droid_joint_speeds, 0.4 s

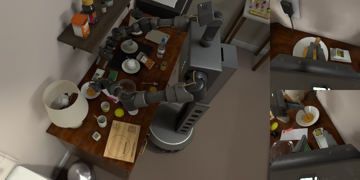R joints 69 16 -91 42 -33 22 -126, 727 -96 147, 31 66 -68, 91 -42 0, 60. L joints 66 12 -107 58 -5 -35 -75, 760 92 118, 81 -15 -57, -18 -98 0, 11. Torso joints 841. Base. Camera 342 865 1458, 4 -51 -86, -98 -18 6

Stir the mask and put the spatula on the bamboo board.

[0.00, 0.00, 0.00, 0.00, 0.00, 0.00, 0.00, 0.45, 0.00, -0.12, 0.03, -0.31, -0.04, 0.20, -0.01, 1.00, 0.000, 0.000, 0.000, 0.000]
